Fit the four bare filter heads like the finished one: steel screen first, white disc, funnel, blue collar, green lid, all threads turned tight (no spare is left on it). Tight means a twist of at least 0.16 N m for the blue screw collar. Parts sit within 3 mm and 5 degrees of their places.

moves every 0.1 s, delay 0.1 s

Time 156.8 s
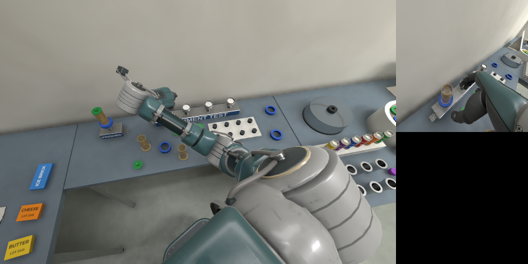C558 R461629364480594528578498563063t515508625i524586626m507586626r490540566l479539559e514624300 E462558

R481502477494484491500e483504484
R480509478494484492500e490502491
R479514477494484492500
R478519477494483492500
R477522477493483492500
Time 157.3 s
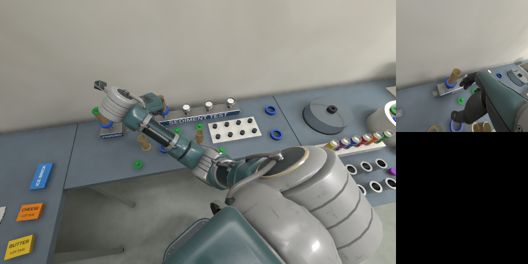C558 R451633352489599512556496583063t515508625i524586626m507586626r490540566l479539559e508626294 E462558

R477526478493485492500
R478529478494486493500
R483527483496490495500
R489521488498494498500
R495512494
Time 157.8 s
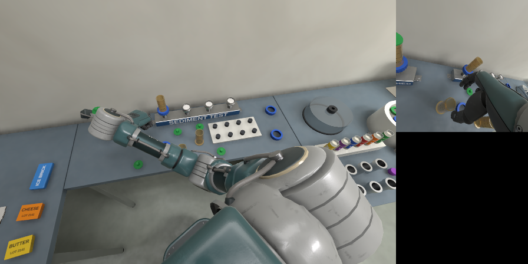C558 R441647342500600500534500594063t515508625i524586626m507586626r490540566l479539559e506627290 E462558

R498505497
hold
hold
hold
R500506500t500503500i500496500m499495500
R499513500t500504500
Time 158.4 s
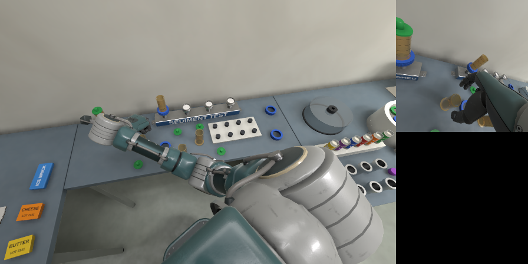C558 R440650341499600500533500594061t515509625i524585626m507585626r490540566l479539559e506627290 E462558

R500518500i500496500m500495500
R500517499t500504500i500495500m500494500
R500513499t500504500i500495500m500494500
R499508499i500495500m500494500e502500502
Rt500504500i500495500m500494500
